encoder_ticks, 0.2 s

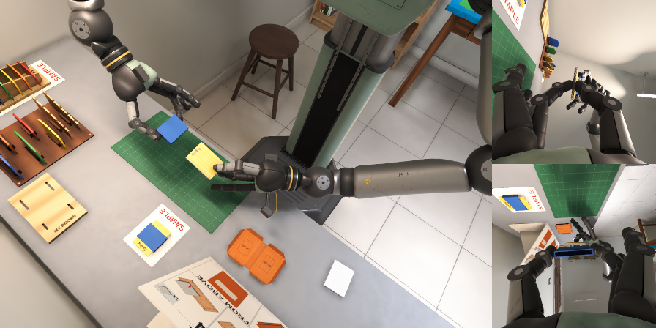R joints 80 49 -86 82 -61 33 -55, 584 -160 191, -5 71 -70, -100 -7 1, 53, tips 0 -37 145, 23 79 145, 0 34 147, -23 77 145. L joints 52 37 -112 92 49 7 -108, 566 -14 136, 60 -79 9, 12 20 97, 0, tips 0 9 144, 23 -78 145, 0 -7 146, -23 -78 145. Torso joints 806. Base. Camera 846 212 750, -46 -27 -85, -63 77 10
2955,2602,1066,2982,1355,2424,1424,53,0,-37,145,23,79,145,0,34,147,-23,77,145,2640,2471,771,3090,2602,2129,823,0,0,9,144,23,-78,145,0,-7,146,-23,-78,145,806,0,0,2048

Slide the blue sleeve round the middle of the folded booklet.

2922,2606,1093,2995,1384,2417,1482,39,0,-28,144,23,79,145,0,20,144,-23,78,145,2637,2458,774,3084,2598,2126,820,0,0,-3,138,23,-78,145,0,11,137,-23,-78,145,806,0,0,2048
